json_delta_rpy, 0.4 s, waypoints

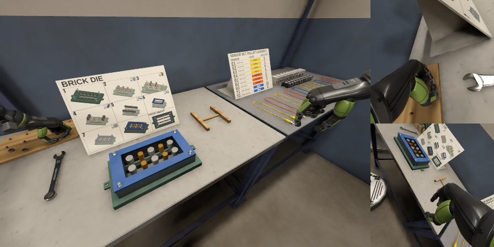R 401 -356 201, 0 0 -100, 50 87 0, 19, tips 15 23 124, 15 71 126, 7 43 74, -10 40 66, -21 40 60. L 532 564 11, 0 1 -100, -84 55 1, 5, tips 18 -31 107, 18 -59 108, 6 -44 69, -10 -40 61, -21 -39 55. Base. Camera 108 1 439, 78 0 -62, 0 -100 0

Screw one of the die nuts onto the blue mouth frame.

{"right": {"position": {"x": 0.2, "y": -0.1, "z": 0.0}, "rotation": {"roll": 0.1, "pitch": 0.0, "yaw": 0.0}, "grip": 0.21, "thumb": {"thumb_x": -0.1, "thumb_y": -0.1, "thumb_z": 0.0}, "index": {"index_x": 0.2, "index_y": -0.1, "index_z": -0.7}, "middle": {"middle_x": 0.0, "middle_y": 0.1, "middle_z": 0.2}, "ring": {"ring_x": -0.1, "ring_y": -0.1, "ring_z": -0.5}, "little": {"little_x": 0.4, "little_y": 0.0, "little_z": 0.1}}, "left": {"position": {"x": 0.7, "y": -0.4, "z": 77.8}, "rotation": {"roll": -0.1, "pitch": -0.2, "yaw": 8.4}, "grip": 0.00, "thumb": {"thumb_x": -0.3, "thumb_y": -6.3, "thumb_z": -3.7}, "index": {"index_x": 1.9, "index_y": 9.7, "index_z": -5.6}, "middle": {"middle_x": 0.0, "middle_y": 0.0, "middle_z": -4.3}, "ring": {"ring_x": 0.0, "ring_y": -0.5, "ring_z": -3.4}, "little": {"little_x": -0.5, "little_y": -1.1, "little_z": -2.9}}, "base": {"forward": 0.1, "left": 0.5, "turn_left": 0.0}}
